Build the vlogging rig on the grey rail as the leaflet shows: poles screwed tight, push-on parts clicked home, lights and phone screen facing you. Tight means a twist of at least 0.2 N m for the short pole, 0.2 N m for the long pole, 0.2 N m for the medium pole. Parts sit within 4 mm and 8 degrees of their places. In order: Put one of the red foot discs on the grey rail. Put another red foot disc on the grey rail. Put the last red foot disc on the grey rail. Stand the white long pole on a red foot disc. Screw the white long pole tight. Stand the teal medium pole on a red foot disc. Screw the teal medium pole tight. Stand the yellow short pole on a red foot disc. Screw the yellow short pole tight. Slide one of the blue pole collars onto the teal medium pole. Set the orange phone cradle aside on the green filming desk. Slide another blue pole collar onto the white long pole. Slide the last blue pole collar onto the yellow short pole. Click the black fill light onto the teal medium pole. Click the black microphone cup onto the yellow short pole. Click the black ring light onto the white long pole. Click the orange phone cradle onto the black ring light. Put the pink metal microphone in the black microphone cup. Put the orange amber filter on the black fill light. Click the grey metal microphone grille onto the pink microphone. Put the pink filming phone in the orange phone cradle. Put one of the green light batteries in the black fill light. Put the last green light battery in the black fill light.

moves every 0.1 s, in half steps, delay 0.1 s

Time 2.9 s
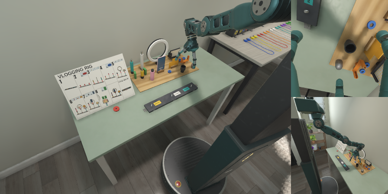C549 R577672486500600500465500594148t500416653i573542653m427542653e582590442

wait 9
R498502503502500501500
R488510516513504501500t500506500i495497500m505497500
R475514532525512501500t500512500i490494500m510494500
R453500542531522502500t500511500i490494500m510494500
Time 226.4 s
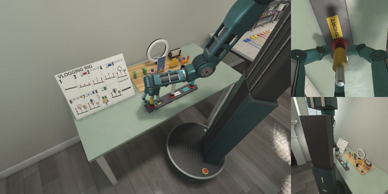C549 R510695408500600500498500400038t500472652i524514652m477513652e572617396

R502500500500392500500t500507500i494497500m506497500
R502500500500392500500t500511500i490494500m510494500
R500500500498400502500t500504500i498499500m502499500
R500502500498408502500t500508497i489494495m511494495
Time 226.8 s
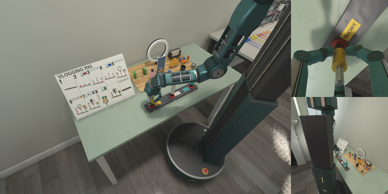C549 R510695408501600500565500424024t500480652i518510653m482510653e583619397

R500502502500426502500t500514492i481489488m520489488
R500500502500460502500t500521488i473484482m528484481
R500498502500502500500i475485483
R500498502500546498500t500518491i477487485m524486484
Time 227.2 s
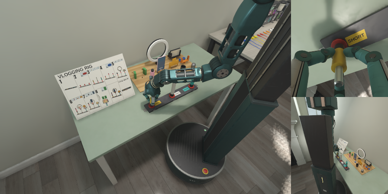C549 R510696408500600500590500457019t500482651i515509651m484509651e590620398

R500498500500578500500t500514493i482490489m519489488
R500498502500594502500t500513494i484490491m518489490
R500498502500604500500t500515492i481489488m521488487
R498498502500610498500t500517491i478487486m523486485
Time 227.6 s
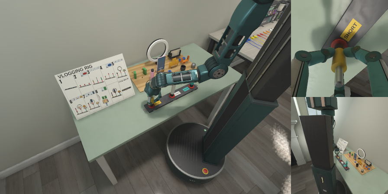C549 R510696408499600499551500414020t500482651i515509651m484509651e584619397

R498498502502610498500t500519489i476486483m526485482
R498498502502610500500
R498498502500610500500t500519490
R498498502498610498500
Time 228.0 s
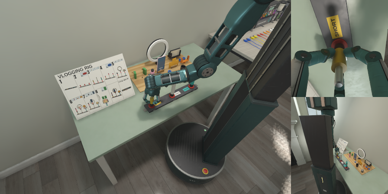C549 R510696408499600501470500404019t500482651i515509651m484509651e569616396

R498498502498610498500
R500498502500610498500
R500498502500610498500
R500498504498612500500
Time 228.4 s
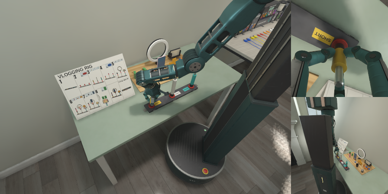C549 R510696408500600501410500457019t500482651i515509651m484509651e555611398

R500498504498612500500
R500498504498612500500
R500498504498610500500
R500498502498610500500
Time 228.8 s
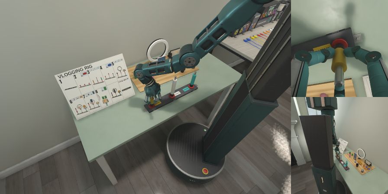C549 R510696408500600501407500538019t500482651i515509651m485509651e551608404

R500498502498612500500
R502498502498612502500
R502498502500610502500
R500498502500610502500
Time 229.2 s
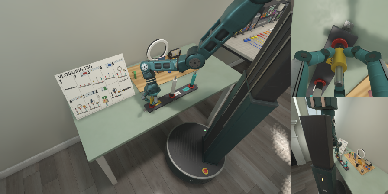C549 R510696408501600501465500594019t500482651i515509651m485509651e560612407

R500498502498612502500
R502498502498612502500
R502498502500612502500
R502498502500612502500
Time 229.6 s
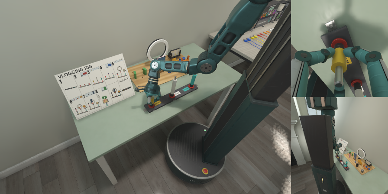C549 R510696408502600500555499584019t500482651i515509651m485509651e578618403

R502498502500610504500t500517492i479487487m521486486
R502498502502600502500t500507497i491494495m510494495
R502500502502588502500t500499500i501500500m500500501
R500500502500576502500m499500500
